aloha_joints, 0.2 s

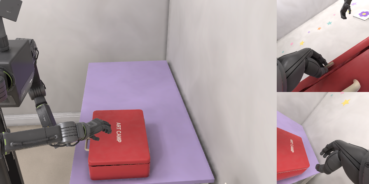R joints 86 88 -97 115 133 -27 -55, 477 -280 377, 29 33 -90, 59 68 44, 29, tips 12 19 104, 18 60 105, 3 61 105, -11 61 102, -23 62 92. L joints -5 20 -62 79 -122 -71 137, 366 45 117, 93 -17 -32, -32 -1 -95, 1, tips 13 -33 104, 21 -46 105, 4 -48 105, -11 -48 103, -23 -43 92. Torso joints 853. Base. Camera 584 -1179 1097, 4 86 -51, 100 -4 0
[-0.096, 0.348, -1.077, 1.380, -2.125, -1.239, 2.399, 0.02, 0.013, -0.033, 0.104, 0.021, -0.046, 0.105, 0.004, -0.048, 0.105, -0.011, -0.048, 0.103, -0.023, -0.043, 0.092, 1.500, 1.535, -1.694, 1.998, 2.329, -0.466, -0.963, 0.36, 0.012, 0.019, 0.104, 0.018, 0.060, 0.105, 0.003, 0.061, 0.105, -0.011, 0.061, 0.102, -0.023, 0.062, 0.092, 0.853, 0.000, 0.000, 0.000]

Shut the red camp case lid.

[-0.109, 0.331, -1.057, 1.358, -2.146, -1.227, 2.418, 0.00, 0.017, -0.061, 0.088, 0.017, -0.032, 0.098, 0.004, -0.037, 0.100, -0.010, -0.040, 0.100, -0.023, -0.043, 0.092, 1.501, 1.536, -1.693, 1.998, 2.330, -0.468, -0.963, 0.36, 0.013, 0.019, 0.104, 0.018, 0.060, 0.105, 0.003, 0.060, 0.105, -0.011, 0.061, 0.102, -0.023, 0.062, 0.092, 0.852, 0.000, 0.000, 0.000]
